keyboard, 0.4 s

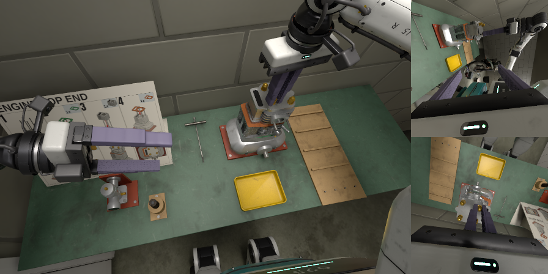R 177 419 315, 0 100 -1, -95 0 -30, 13. L -85 373 146, 93 34 13, 34 -94 6, 110. Base. Camera 708, 1 90 44, 100 -1 0

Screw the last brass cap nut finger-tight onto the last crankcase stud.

R> q8 x13
